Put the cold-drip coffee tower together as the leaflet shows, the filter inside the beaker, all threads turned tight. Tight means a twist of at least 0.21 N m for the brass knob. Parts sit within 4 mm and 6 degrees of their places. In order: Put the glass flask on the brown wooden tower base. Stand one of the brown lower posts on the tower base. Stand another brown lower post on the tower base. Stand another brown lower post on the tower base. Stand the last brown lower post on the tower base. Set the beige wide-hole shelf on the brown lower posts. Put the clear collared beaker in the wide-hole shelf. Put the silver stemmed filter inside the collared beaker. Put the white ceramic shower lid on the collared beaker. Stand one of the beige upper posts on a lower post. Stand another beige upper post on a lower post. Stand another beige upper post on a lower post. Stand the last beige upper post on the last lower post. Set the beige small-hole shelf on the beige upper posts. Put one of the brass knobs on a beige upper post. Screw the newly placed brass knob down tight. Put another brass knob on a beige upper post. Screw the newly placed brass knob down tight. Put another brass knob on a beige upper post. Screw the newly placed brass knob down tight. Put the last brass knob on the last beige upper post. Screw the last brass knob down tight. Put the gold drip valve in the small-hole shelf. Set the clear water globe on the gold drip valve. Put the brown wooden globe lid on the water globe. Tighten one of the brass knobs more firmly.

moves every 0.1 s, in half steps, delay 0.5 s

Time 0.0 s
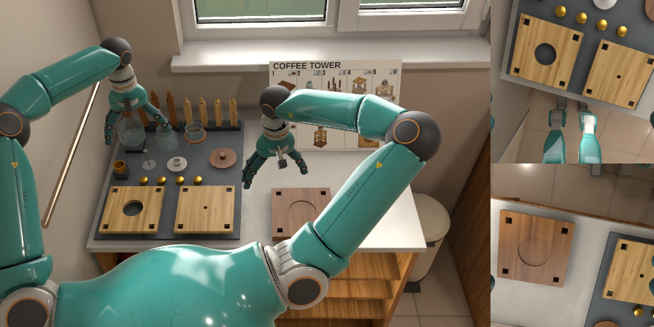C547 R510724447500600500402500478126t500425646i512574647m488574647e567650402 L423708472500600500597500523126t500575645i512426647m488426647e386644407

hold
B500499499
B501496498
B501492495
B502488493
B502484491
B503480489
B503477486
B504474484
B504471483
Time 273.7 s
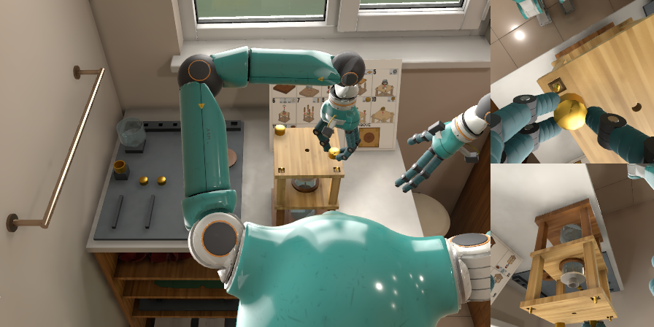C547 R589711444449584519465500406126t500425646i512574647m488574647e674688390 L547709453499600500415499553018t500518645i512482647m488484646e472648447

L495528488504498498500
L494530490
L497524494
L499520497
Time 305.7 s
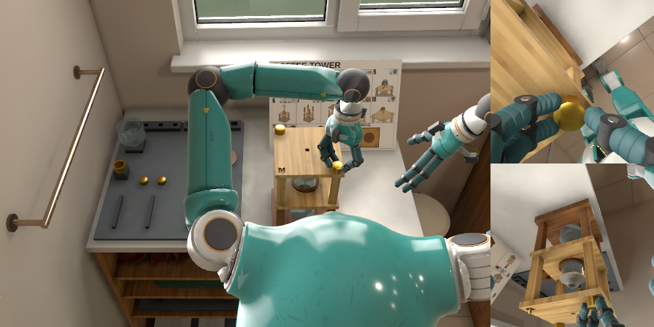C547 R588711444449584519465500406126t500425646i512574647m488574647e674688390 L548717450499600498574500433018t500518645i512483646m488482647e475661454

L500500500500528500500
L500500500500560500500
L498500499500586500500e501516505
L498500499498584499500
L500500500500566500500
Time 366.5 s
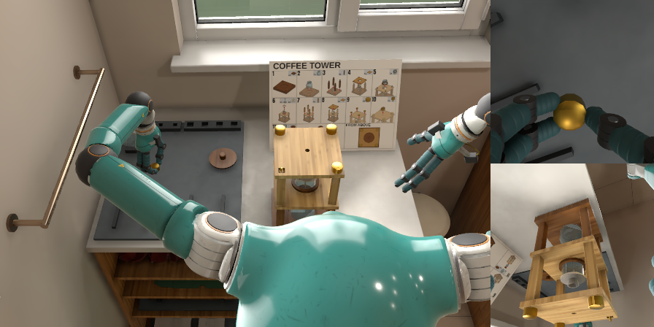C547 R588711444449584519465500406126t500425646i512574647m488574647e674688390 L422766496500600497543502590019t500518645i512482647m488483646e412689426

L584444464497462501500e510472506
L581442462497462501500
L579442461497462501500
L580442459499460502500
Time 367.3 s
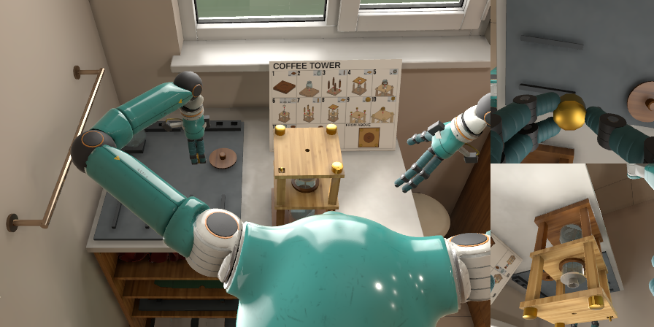C547 R588711444449584519465500406126t500425646i512574647m488574647e674688390 L460741483501600495489505599019t500518645i512482647m488483646e414678426

L581450453502460501500e539466525
L582452451501460503500e547460527
L582456451502460501500
L581462453502460501500
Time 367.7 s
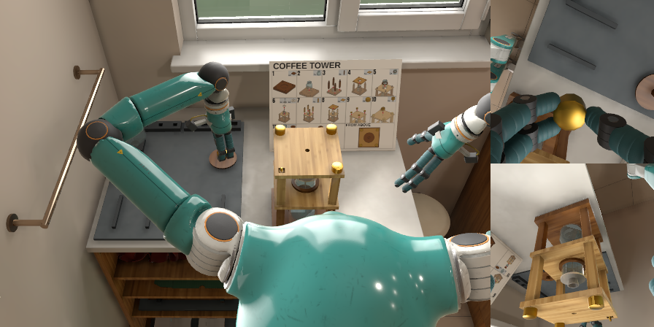C547 R588711444449584519465500406126t500425646i512574647m488574647e674688390 L477729474501600496460504591019t500518645i512482647m488483646e419673429

L577466455502462501500
L563474463503470499500
L544482473501478498500
L522492487500488500500
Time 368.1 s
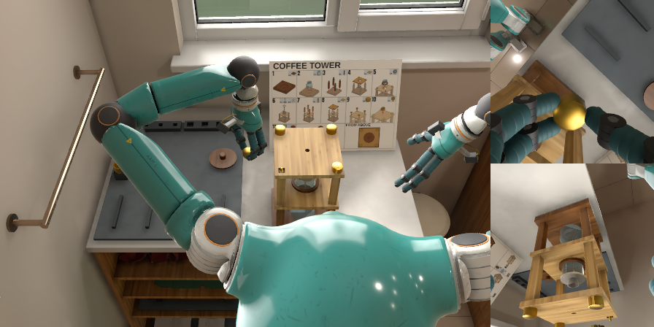C547 R588711444449584519465500406126t500425646i512574647m488574647e674688390 L495717464500600498434502575019t500518645i512482647m488483646e427666435

L506498497
hold
hold
L497514494502500497500
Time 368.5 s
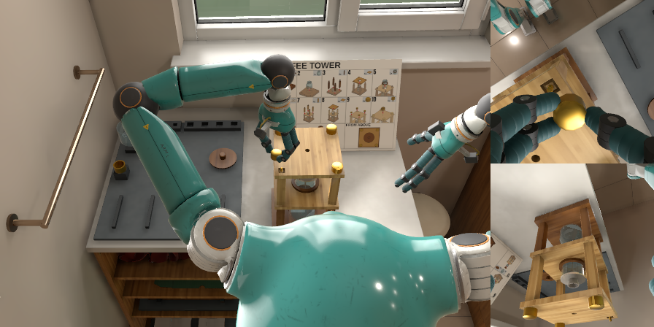C547 R589711444449584519465500406126t500425646i512574647m488574647e674688390 L512710454500600500417500555019t500518645i512482647m488483646e439659441

L494528487
L493530489502500497500
L495526492502500497500
L498522496
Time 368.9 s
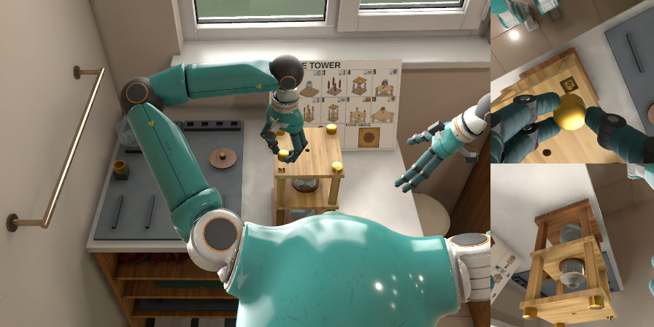C547 R588711444449584519465500406126t500425646i512574647m488574647e674688390 L514709453500600500414499551019t500518645i512482647m488483646e441657442

L500518500
L500510500
hold
hold
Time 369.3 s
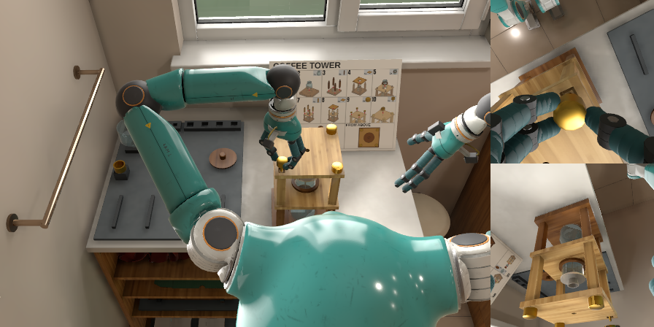C547 R588711444449584519465500406126t500425646i512574647m488574647e674688390 L514714451502600502414500551019t500518645i512482647m488483646e439659441

L499504502500546500500
L499504502500594500500
L500504500500612500500e501520510
L502504501500612500500
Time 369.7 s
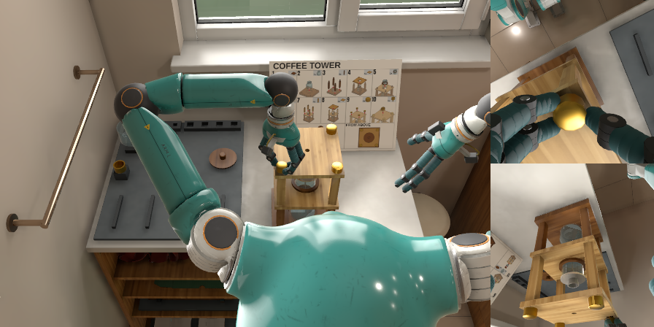C547 R588711444449584519465500406126t500425646i512574647m488574647e674688390 L513717450502600503414501551018t500518645i512482647m488483646e438661441

L502502501499614502500
L500502500502616501500
L500504500500616500500
L500504500500614500500e507520511
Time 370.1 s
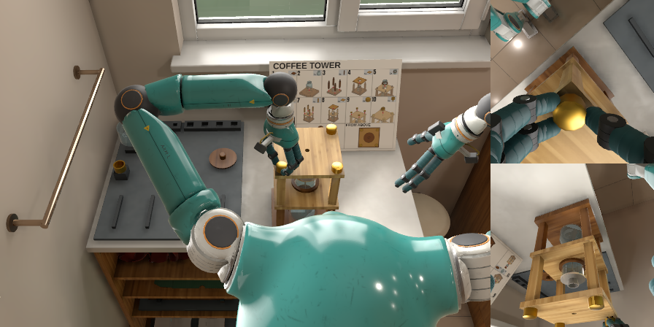C547 R589711444449584519465500406126t500425646i512574647m488574647e674688390 L513717450503600502436501577018t500518645i512482647m488483646e437663442

L500502500500614500500
L500502500502614501500
L500504500502614501500
L500504500500614500500
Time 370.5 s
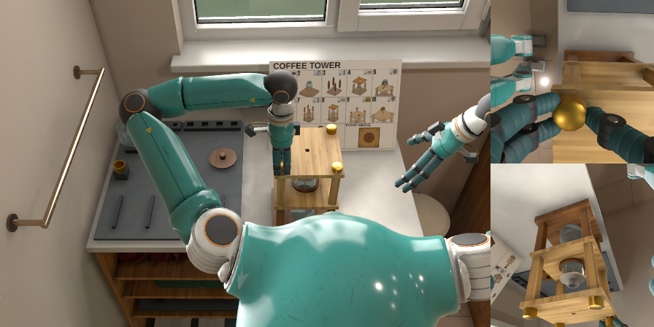C547 R588711444449584519465500406126t500425646i512574647m488574647e674688390 L514717450503600499514501599018t500518645i512482647m488484646e438668445

L500502500500614500500e511516509
L499502502500614500500e506496501
L500504500500614500500e504494500
L500504500500614500500e503490499
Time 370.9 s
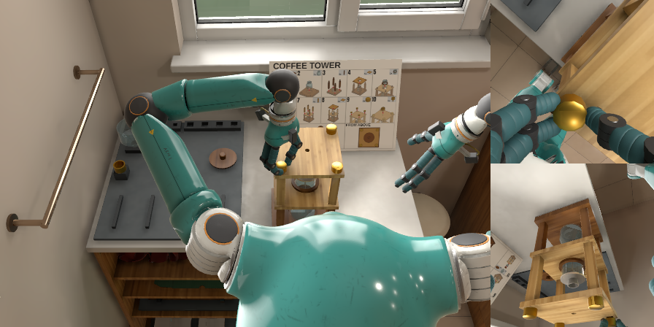C547 R588711444449584519465500406126t500425646i512574647m488574647e674688390 L514717450501600497584501554018t500518645i512482647m488484646e440672447

L500502500500612500500
L499502502500612500500e501494498
L499504502500614500500e499494497
L500502500500614500500e498502499
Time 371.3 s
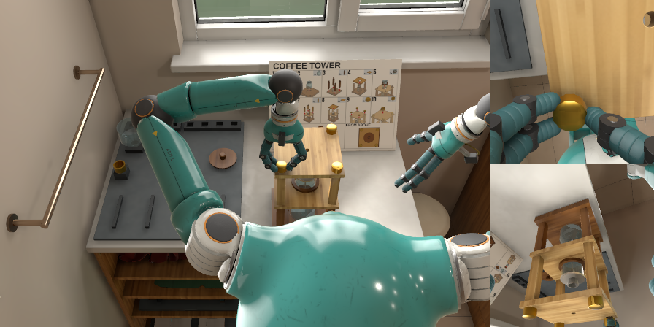C547 R588711444449584519465500406126t500425646i512574647m488574647e674688390 L514717450499600497596501473018t500518645i512482647m488484646e442675449

L500502500500614500500e497500498
L499504502500612500500
L497504501500612500500e497512501
L497502501500614500500e493498496
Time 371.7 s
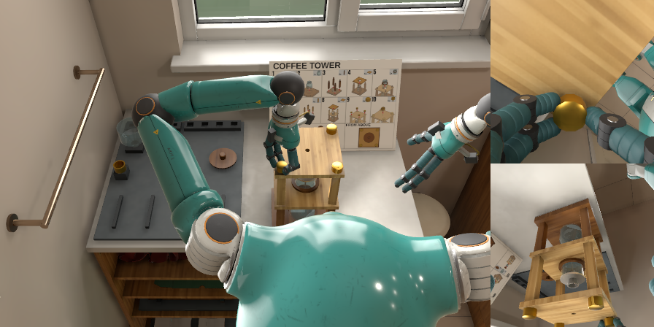C547 R588711444449584519465500406126t500425646i512574647m488574647e674688390 L514717450497600499544501410018t500518645i512482647m488484646e443674449

L499502502500614500500
L499502502499604502500e496514502
L499500502500566500500
L500498500502516501500t500490496i500509497m500505498
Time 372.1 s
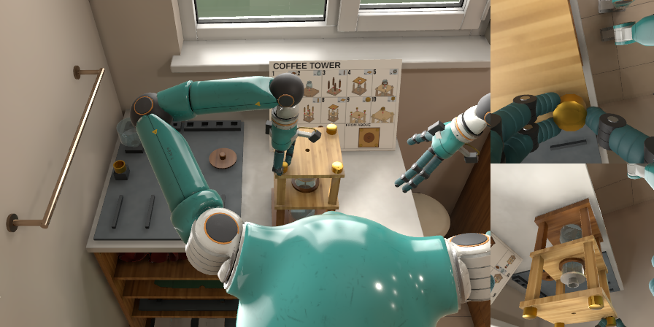C547 R588711444449584519465500406126t500425646i512574647m488574647e674688390 L514718450498600502462501408018t500518645i512482647m488484646e442674449

L499498497500454500500t500497499i500503499m500502499
L501498498500406500500t500501500i500499500m500499500
L501498498500384500500t500502500i500498500m500498500e504472493
L503500499500382500500t500503500i500497500m500497500
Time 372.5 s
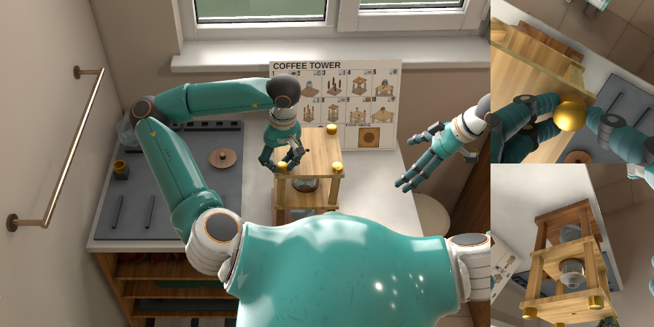C547 R588711444449584519465500406126t500425646i512574647m488574647e674688390 L513718450500600503406501466018t500518645i512482647m488484646e441676449

L503500499500380500500t500504500i500496500m500496500
L503500499498380499500t500505500i500495500m500495500e502474492
L503500502500380500500i500497500
L502500501500380500500
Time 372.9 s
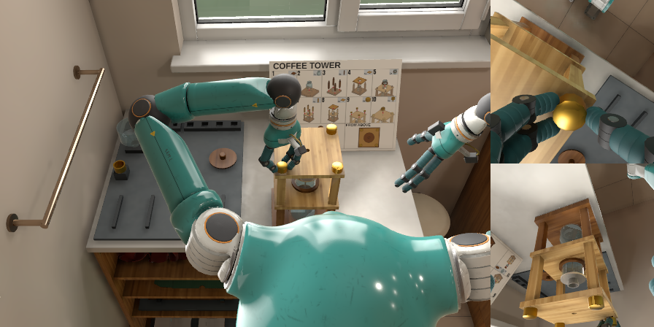C547 R588711444449584519465500406126t500425646i512574647m488574647e674688390 L513717450499600503418501443020t500519645i512481647m488483646e441674448

L502500501500382500500e497478489
L501500503500380500500
L501500503501380498500m500499501
L499502502500382500500e494478487
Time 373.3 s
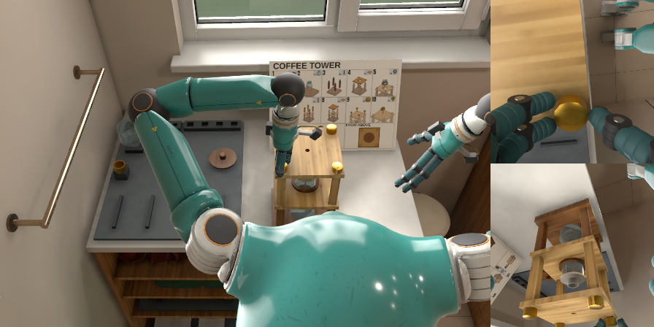C547 R588711444449584519465500406126t500425646i512574647m488574647e674688390 L514717450497600501493501400029t500524646i512477647m488479646e442668447

L499500502500382500500
L499498502500380500500
L499498502500382500500
L497500501500380500500e494476483
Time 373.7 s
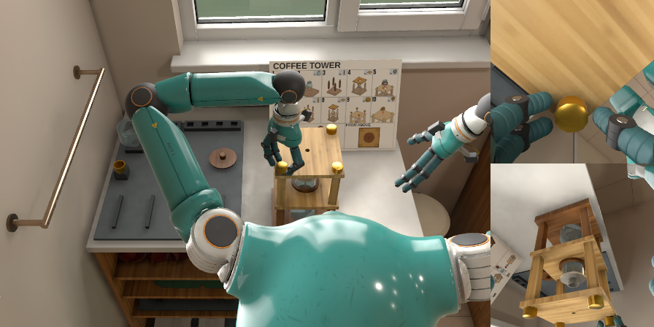C547 R588711444449584519465500406126t500425646i512574647m488574647e674688390 L514717450497600498574501433033t500526646i512476647m488476646e442664445

L497500501500380500500
L497500501500380500500
L497500501500382500500
L498500499500382500500e499474481
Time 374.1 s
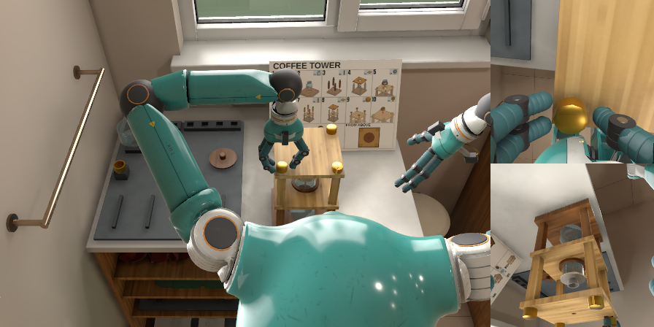C547 R588711444449584519465500406126t500425646i512574647m488574647e674688390 L514717451500600497599501515033t500526646i512476647m488475647e440659442

L498500499500382500500
L498500499500380500500
L498502496500380500500
L499500497500380500500e507472483
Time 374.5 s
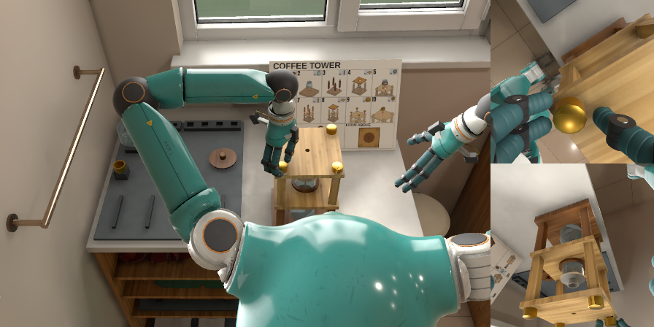C547 R588711444449584519465500406126t500425646i512574647m488574647e674688390 L514717451503600498549501587033t500526646i512476647m488475647e439655439

L499500497500380500500
L501500498500390500500
L501500498500430500500
hold
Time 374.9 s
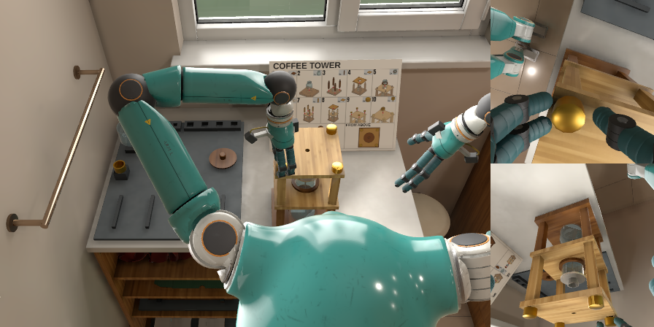C547 R588711444449584519465500406126t500425646i512574647m488574647e674688390 L513717451503600501463501593033t500526646i512476647m488475647e439650435

L500500500500496500500
hold
hold
L500498500t500497500i500503500m500503500
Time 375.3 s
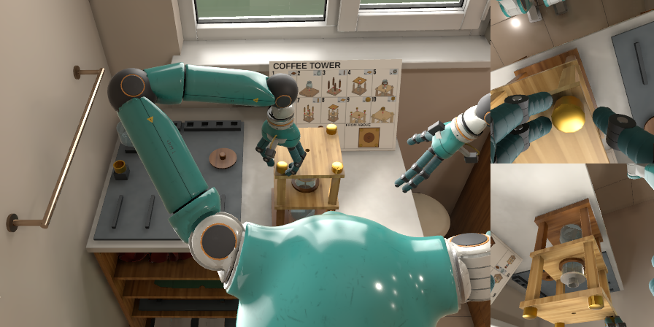C547 R588711444449584519465500406126t500425646i512574647m488574647e674688390 L513717450502600503405500531033t500526646i512476647m488475647e441644432

Lt500496499i500504499m500504499
L500498500t500497500i500504500m500504500
Lt500495500i500506500m500506500
hold
Lt500495500i500506500m500506500
